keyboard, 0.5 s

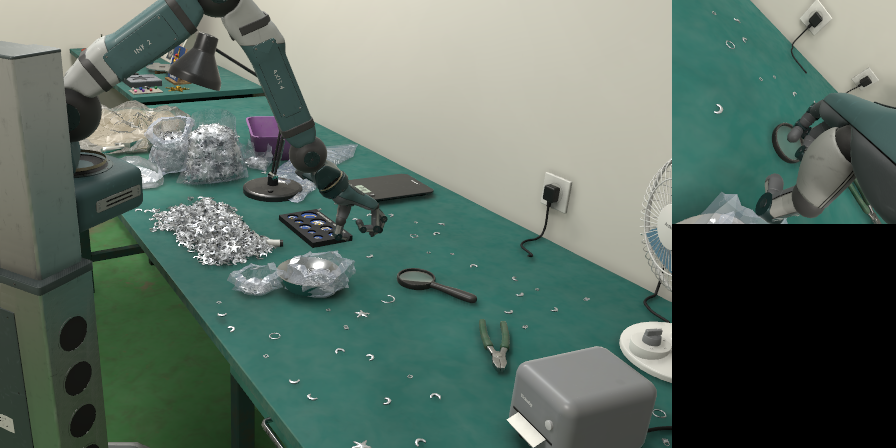R 80 627 1412, 7 100 -4, 95 -5 32, 28, tips 16 17 106, 16 77 107, 6 44 74. Base. Camera 715, 2 39 92, 100 -5 0

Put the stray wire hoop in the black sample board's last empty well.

> d22 s64 i8 e17 j1 x1
